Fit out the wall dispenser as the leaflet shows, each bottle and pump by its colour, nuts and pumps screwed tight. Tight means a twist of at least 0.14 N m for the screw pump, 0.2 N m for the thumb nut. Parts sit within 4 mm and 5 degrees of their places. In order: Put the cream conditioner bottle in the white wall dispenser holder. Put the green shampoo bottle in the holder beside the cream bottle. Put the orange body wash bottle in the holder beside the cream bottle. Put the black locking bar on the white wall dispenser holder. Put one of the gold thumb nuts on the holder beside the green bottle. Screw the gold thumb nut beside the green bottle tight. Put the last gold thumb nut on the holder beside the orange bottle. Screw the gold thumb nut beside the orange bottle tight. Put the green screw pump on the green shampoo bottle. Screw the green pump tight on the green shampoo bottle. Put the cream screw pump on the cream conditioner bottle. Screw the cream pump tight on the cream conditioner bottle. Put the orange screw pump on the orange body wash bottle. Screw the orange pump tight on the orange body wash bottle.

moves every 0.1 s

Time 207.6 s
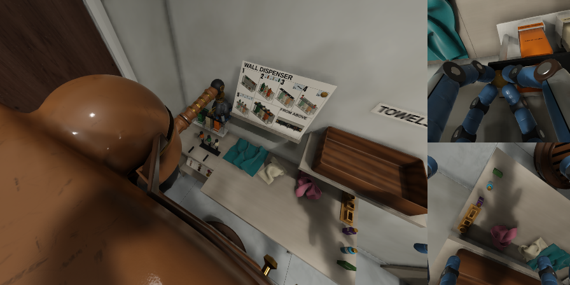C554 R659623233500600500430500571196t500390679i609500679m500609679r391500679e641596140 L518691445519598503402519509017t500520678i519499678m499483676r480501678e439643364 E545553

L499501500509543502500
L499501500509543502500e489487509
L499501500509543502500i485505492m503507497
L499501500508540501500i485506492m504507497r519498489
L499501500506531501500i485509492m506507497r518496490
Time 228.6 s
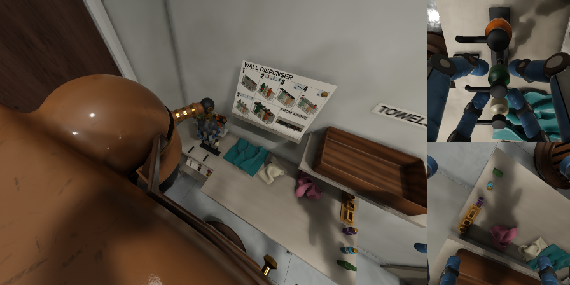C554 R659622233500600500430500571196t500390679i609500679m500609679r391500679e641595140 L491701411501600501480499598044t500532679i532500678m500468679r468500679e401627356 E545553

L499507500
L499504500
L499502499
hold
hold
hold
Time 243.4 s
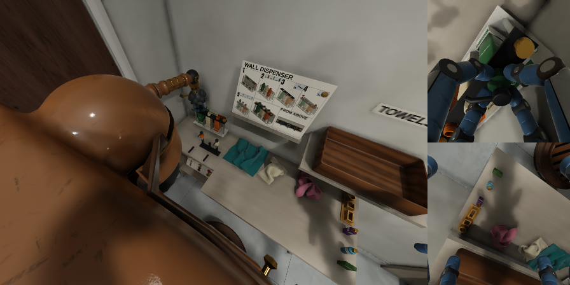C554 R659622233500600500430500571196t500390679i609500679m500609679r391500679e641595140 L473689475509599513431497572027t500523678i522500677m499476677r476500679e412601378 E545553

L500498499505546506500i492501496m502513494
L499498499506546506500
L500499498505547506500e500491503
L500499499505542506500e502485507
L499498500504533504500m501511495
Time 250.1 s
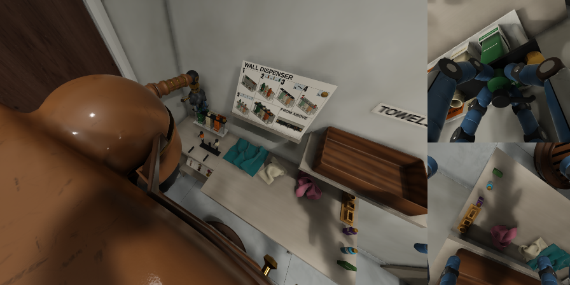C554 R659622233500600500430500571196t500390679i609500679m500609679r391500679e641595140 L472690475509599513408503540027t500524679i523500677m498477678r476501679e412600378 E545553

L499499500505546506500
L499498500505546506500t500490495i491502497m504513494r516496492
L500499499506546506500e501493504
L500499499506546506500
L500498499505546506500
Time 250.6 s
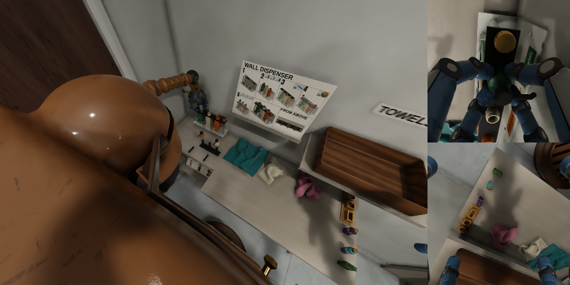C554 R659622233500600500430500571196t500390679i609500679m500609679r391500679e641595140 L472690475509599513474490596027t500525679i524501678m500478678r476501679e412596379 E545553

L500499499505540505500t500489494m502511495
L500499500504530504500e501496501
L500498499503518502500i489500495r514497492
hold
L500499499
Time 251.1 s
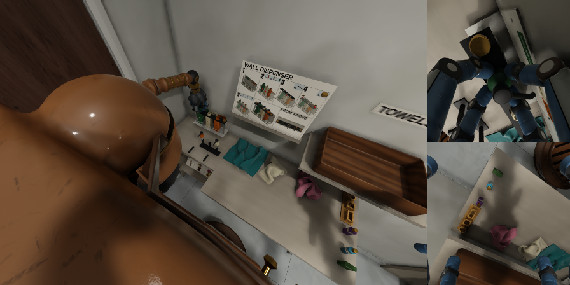C554 R659622233500600500430500571196t500390679i609500679m500609679r391500679e641596140 L472690475509599513522486596027t500525679i524501678m501478677r477500679e412595380 E545553

hold
Lt500489494i489500495m500510496r512499493
L500498499502500499500t500495498i495500498m500504499r506499497
L500496499504500498500t500501500i501500500m500500501r499500500
L499487498504500498500m500499500
L498474498503500498500t500501500i501500500m500498500r499500500
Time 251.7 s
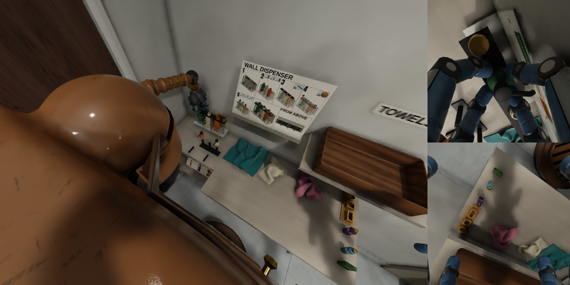C554 R659622233500600500430500571196t500390679i609500679m500609679r391500679e641596140 L472688475510598516521482596031t500527680i526501679m500476678r475500679e409594378 E545553

L499468499502500498500t500502499i502500499m500498499r498500499e491483499
L499471498t500504500i504500500m500496500r495500500e495484501
L500480499499493498500i503499500m500496500
L501492499498482497500t500501500m500496501
L501499499496470495500e505520498
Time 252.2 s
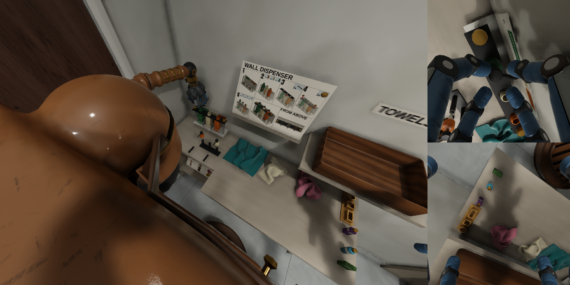C554 R659622233500600500430500571196t500390679i609500679m500609679r391500679e641596140 L472676475511598518508481598038t500530679i529501678m500472678r471500679e405589378 E545553

L500500499495460492500r499500500e507536495
L499500499495454491500
L499499498495453492500
L499499498494453492500
L500499499494453492500
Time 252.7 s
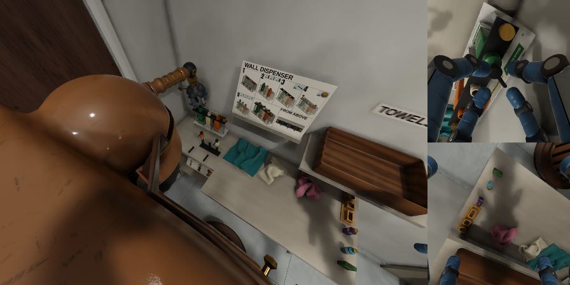C554 R659622233500600500430500571196t500390679i609500679m500609679r391500679e641596140 L472676475512598518430495571039t500530679i529500678m500471678r470500679e407602375 E545553

L500499499494453492500
L500499499495453491500e505511499
L500500498495454491500
L499499499495454492500
L500499499494453492500e508510500
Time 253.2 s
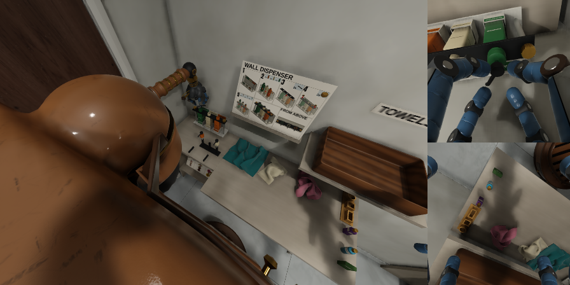C554 R659622233500600500430500571196t500390679i609500679m500609679r391500679e641596140 L472676475512598518402514488039t500530679i529500678m500471678r470500679e409609373 E545553

L501499499494453491500
L500499498494453491500e507511499
L500499498495453492500
L499498499495454492500
L500499499494454491500e509511499
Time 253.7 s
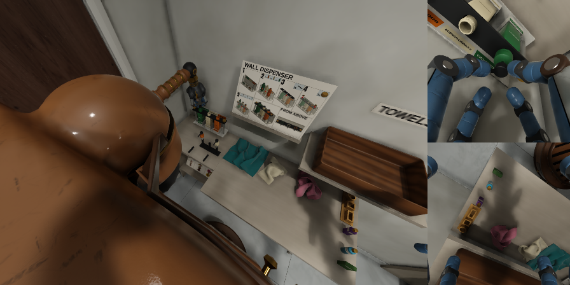C554 R659622233500600500430500571196t500390679i609500679m500609679r391500679e641595140 L472676475512598518452522415039t500530679i529500678m500471678r470500679e412616372 E545553

L500499499494453491500
L500499499495452492500
L500500498494452491500e511512499
L500499499494451491500
L499499499495452492500
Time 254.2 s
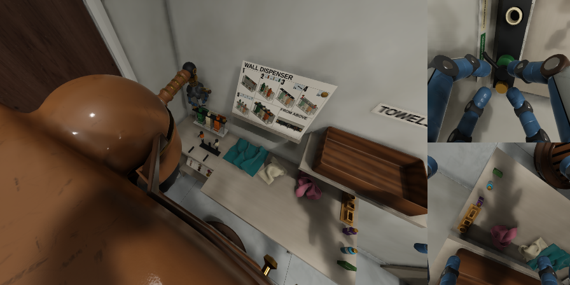C554 R659622233500600500430500571196t500390679i609500679m500609679r391500679e641596140 L472676475512598517543511410039t500530679i529500678m500471678r470500679e417623370 E545553

L500499499496460493500e509510499
L500500498497471495500
L499504499498485497500
L500511499499495499500
L499520499
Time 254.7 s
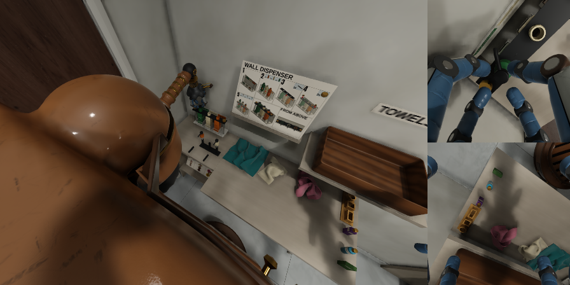C554 R659622233500600500430500571196t500390679i609500679m500609679r391500679e641595140 L472679475512598517579501439039t500530679i529500678m500471678r470500679e421627369 E545553

L500527499
L500524499
L500517499e502503498
L499507499
Li501500500
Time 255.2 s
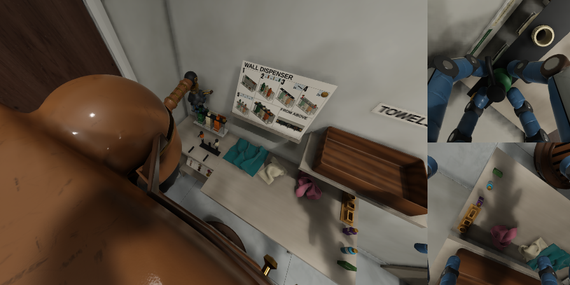C554 R659622233500600500430500571196t500390679i609500679m500609679r391500679e641595140 L472690475512598518579502439039t500530679i529500678m500471678r470500679e422631367 E545553

Li501500501
hold
Lt500497499i499500500m500501500r502500500
L500499499500500501500t500494500i494500500m500504500r505500500
L500500499499500502500
L500500499497500502500t500495500i495500500m500504500r505500500
L500500499497501502500t500499500i494500500m500505500r505500500
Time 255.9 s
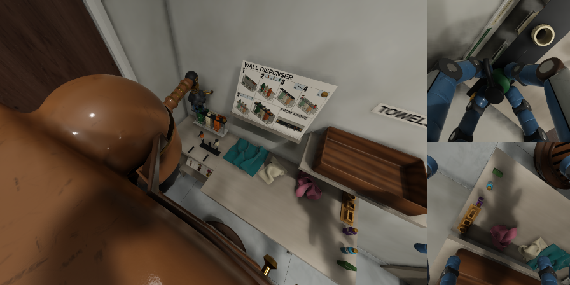C554 R659622233500600500430500571196t500390679i609500679m500609679r391500679e641595140 L472690475510598515579502439031t500524679i525500679m500474679r474500679e423629369 E545553

L500500499500510502500t500497498i495500497m500504498r505500497
L500500498502521503500t500493496i490500494m500509495r510500494
L499500499503534505500t500489494i485500491m500514492r515499491
L499499499504544506500i486500493e493486506
L499499499504548507500r514499493
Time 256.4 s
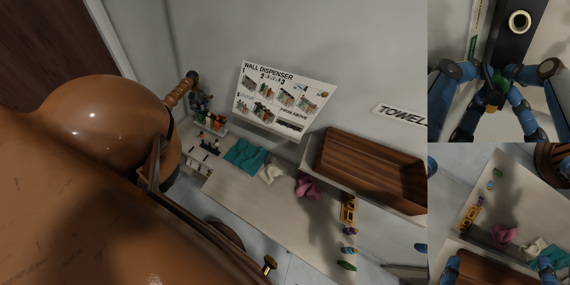C554 R659622233500600500430500571196t500390679i609500679m500609679r391500679e641596140 L472690475509599514540509409028t500523678i523500678m500475678r476501678e421626370 E545553

L499498499505550507500t500491496i487501494
L499498499505549507500e493487505
L499498499505548507500
L499498500505547507500
L499499499504547507500i489503494m502515492r515498492e496486506
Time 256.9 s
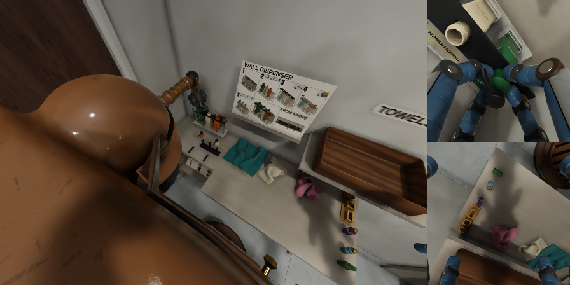C554 R659622233500600500430500571196t500390679i609500679m500609679r391500679e641596140 L472690475509599514449517415028t500522678i522499678m499475679r475501679e417619372 E545553

L500499499505548507500
L500498499505548506500
L500498499505547506500e497488505
L499498500505547507500t500492496i490502496r516498491
L499498499505547507500
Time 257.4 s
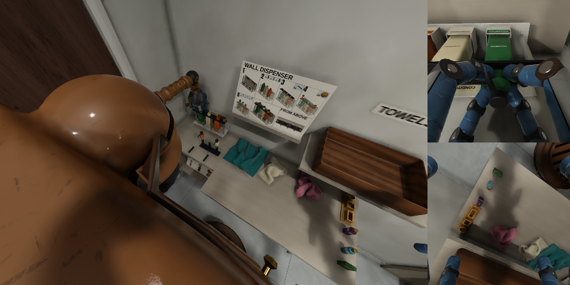C554 R659622233500600500430500571196t500390679i609500679m500609679r391500679e641596140 L472690475509599513401510490028t500522678i522500677m499475678r475500679e415612375 E545553

L500499499505547506500e497489504
L500498499506547506500
L500498499506548506500i491502497m502515492
L500499499505548507500e499490503
L500499499505547507500
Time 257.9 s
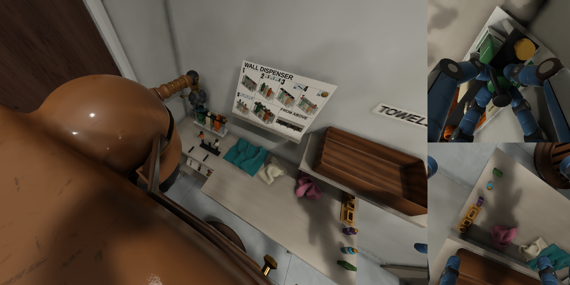C554 R659622233500600500430500571196t500390679i609500679m500609679r391500679e641595140 L472690475509599513432496573027t500523678i522501677m500476678r475500679e413607376 E545553

L499498499505547506500
L499498499505547506500e499491503
L500499499505545506500t499490495i490500496m500513494e499483506
L500498499504537504500e499480507
L500498499503526503500
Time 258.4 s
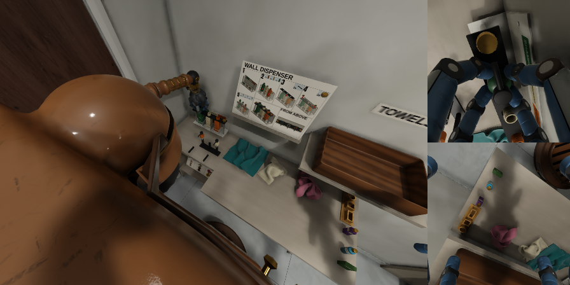C554 R659622233500600500430500571196t500390679i609500679m500609679r391500679e641596140 L472690475508599513510486598027t500524679i523502678m501477677r476500678e412599379 E545553

L500499499502513501500
L500499499501504500500t499489495i489499496m498512495r515498493
Lt499491496i492499497m498510496r513498494
Lt499493496i494499498m498508497r511499495
L500498499501500499500t500495497i496499498m499506497r508499496
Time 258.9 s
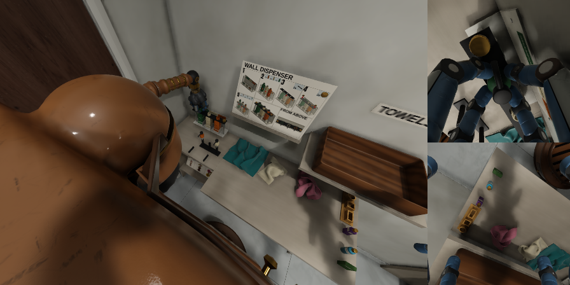C554 R659622233500600500430500571196t500390679i609500679m500609679r391500679e641596140 L472690475508599513522485596028t500524679i523501679m501476677r475500678e412598379 E545553

L500497499503500498500t500498499i499500499m500502499r502500499
L499494498504500498500t500501500i500501500m500500499r499500500
L499482498503500498500t500501500i501500500m500499500
L500472498503500498500t500502500i502500500m500498500r499500500e490487498
L499469498t500505500i505499500m500495501r496500500e492484500
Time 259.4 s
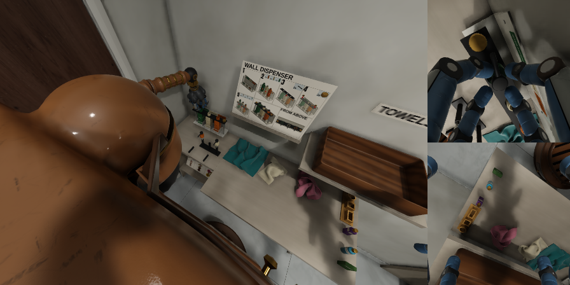C554 R659622233500600500430500571196t500390679i609500679m500609679r391500679e641596140 L472682475511598519522479595032t500526679i525502679m501474677r474500679e407596376 E545553

L500475498500497499500r497500500e497489501
L500485499498488497500m499498501r497500500e501495502
L500495499496477495500i502499500m499499501e504506501
L500499500496465493500e507531495
L500500499495457492500e510539493
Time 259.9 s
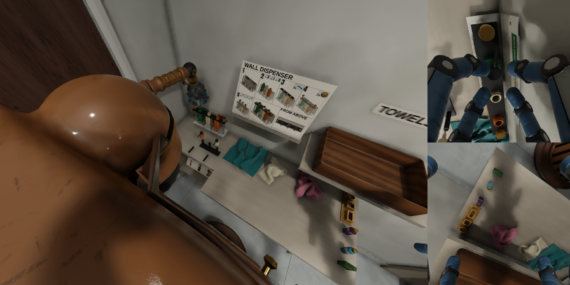C554 R659622233500600500430500571196t500390679i609500679m500609679r391500679e641596140 L473676475512598519478484596040t500530679i530500679m500471679r470500679e406598375 E545553

L499500498494454492500
L499499498494453492500
L500500498495453491500
L500499499495454491500e506512499
L500499499494454492500
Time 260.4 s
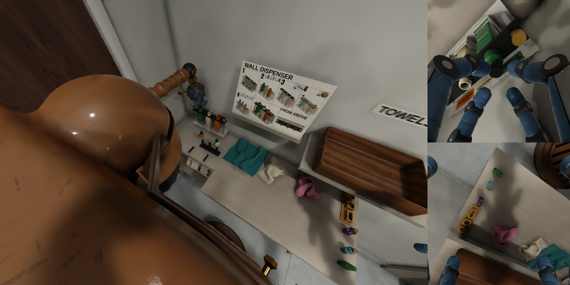C554 R659622233500600500430500571196t500390679i609500679m500609679r391500679e641596140 L472677475512598518410503543040t500530679i530500679m500470679r470500679e409609373 E545553

L500499499494454492500e508509501
L501500499495453491500
L500499499495453491500
L500499499494454491500e509511499
L500499498494453491500
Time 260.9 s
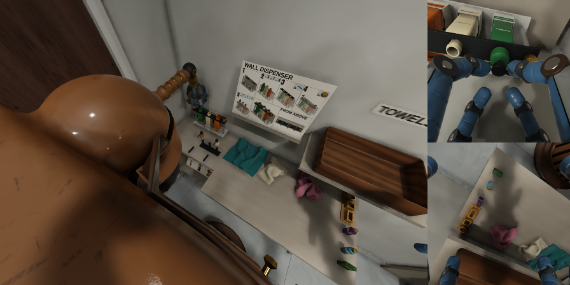C554 R659622233500600500430500571196t500390679i609500679m500609679r391500679e641596140 L472677475512598518413519455040t500530679i530500679m500470679r470500679e412616371 E545553

L500499499494452491500
L499499499494451491500e510512499
L500499499494451491500
L500499498494451491500
L500499498494452492500e512512499
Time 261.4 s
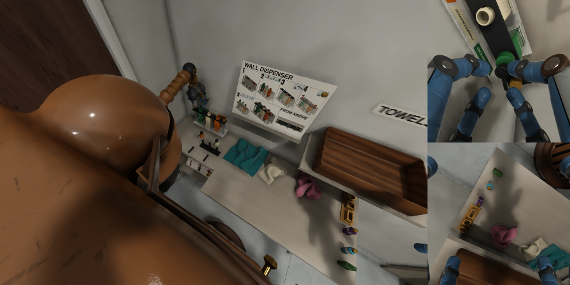C554 R659622233500600500430500571196t500390679i609500679m500609679r391500679e641596140 L472677475512598518489519402040t500530679i530500679m500470679r470500679e417624370 E545553

L499499499495460493500
L500499499497470495500
L500504499499482497500
L500510499
L499518499e503504498
